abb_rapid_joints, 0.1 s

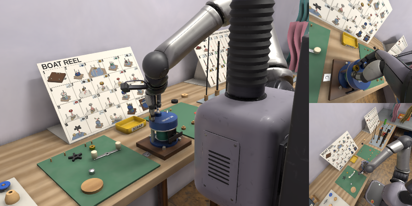R joints 156 27 44 132 -81 -72 122, 397 -95 110, -1 0 -100, 77 -63 -1, 14, tips 12 21 104, 13 58 106, 6 37 62, -8 34 55. Torso joints 597. Base. Camera -158 409 429, 69 -64 -35, -69 -72 -5
MoveAbsJ [156.0,27.0,44.0,132.3,-81.4,-72.0,122.3], vmax, fine, tool0;
g_MoveTo 13.6;
Set_thumb [12.5,21.0,104.4];
Set_index [12.8,57.6,105.9];
Set_middle [5.5,36.6,62.0];
Set_ring [-8.4,33.6,55.3];
Set_torso [597.1];
Set_base [0.0,0.0,0.0];

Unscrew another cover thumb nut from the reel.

MoveAbsJ [156.1,27.1,43.9,132.3,-81.4,-72.0,122.0], vmax, fine, tool0;
g_MoveTo 7.0;
Set_thumb [12.5,26.0,104.4];
Set_index [12.8,50.6,104.9];
Set_middle [5.5,36.0,61.9];
Set_ring [-8.4,33.4,54.6];
Set_base [0.0,-0.1,0.0];
